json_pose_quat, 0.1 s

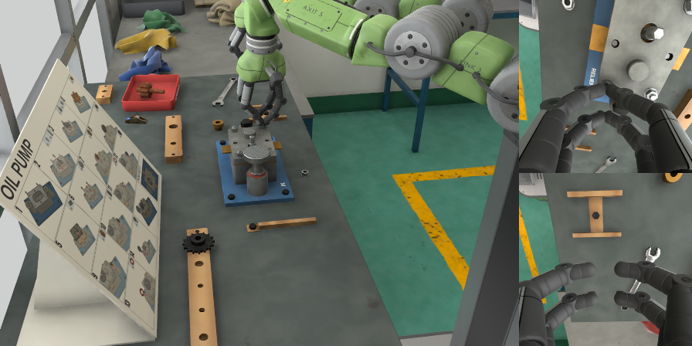R 444 -432 110, 0 0 -100, 100 1 0, 18, tips 18 -17 131, 18 17 130, -18 17 130, -18 -17 130. L 464 -179 94, 2 -9 -100, 98 20 0, 0, tips 19 6 146, 18 -7 146, -18 -6 146, -18 5 146. Base. Camera 584 834 606, -10 -84 -54, -99 12 -2
{"right": {"position": [0.444, -0.432, 0.110], "rotation": [0.000, 0.703, 0.711, 0.001], "gripper": 0.018, "thumb": [0.018, -0.017, 0.131], "index": [0.018, 0.017, 0.130], "middle": [-0.018, 0.017, 0.130], "ring": [-0.018, -0.017, 0.130]}, "left": {"position": [0.464, -0.179, 0.094], "rotation": [0.037, 0.630, 0.775, -0.031], "gripper": 0.000, "thumb": [0.019, 0.006, 0.146], "index": [0.018, -0.007, 0.146], "middle": [-0.018, -0.006, 0.146], "ring": [-0.018, 0.005, 0.146]}, "base": [0.000, 0.000, 0.000]}

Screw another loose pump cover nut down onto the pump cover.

{"right": {"position": [0.445, -0.432, 0.110], "index": [0.018, 0.016, 0.130], "middle": [-0.018, 0.017, 0.131], "ring": [-0.018, -0.016, 0.131]}, "left": {"position": [0.456, -0.179, 0.093], "rotation": [0.031, 0.812, 0.582, -0.041], "thumb": [0.019, -0.008, 0.139], "index": [0.018, 0.013, 0.135], "middle": [-0.018, 0.014, 0.135], "ring": [-0.018, -0.015, 0.134]}}
